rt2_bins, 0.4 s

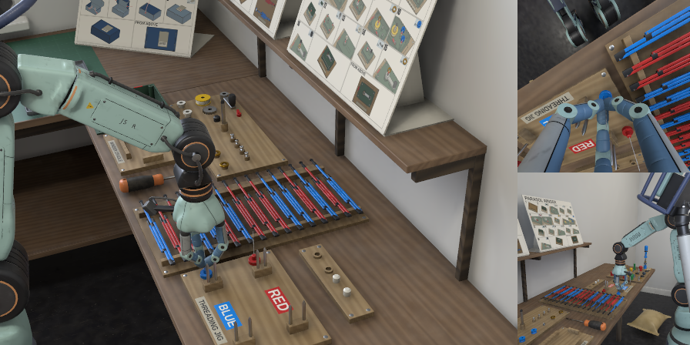R 356 -34 45, 0 -1 -100, 86 52 0, 0, tips 0 -6 145, 6 2 145, -7 3 145. Base. Camera 73 -1149 952, 29 80 -53, 93 -36 -4

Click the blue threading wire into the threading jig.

0 128 128 140 128 128 128 255 128 127 129 130 129 130 126 130 130 128 128 128
